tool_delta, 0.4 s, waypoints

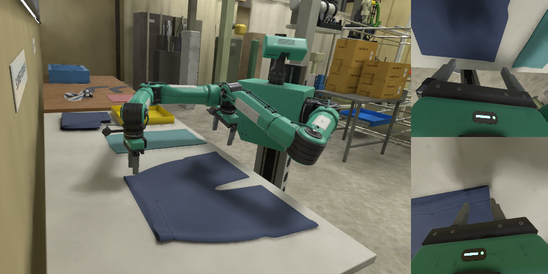R -229 459 929, 0 100 0, -48 0 87, 49. L 106 374 1145, -7 96 26, -52 -26 81, 110. Base. Camera 513, 3 32 95, 100 -9 0

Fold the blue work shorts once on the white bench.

R500500501 L466536536530509507500 B500500500
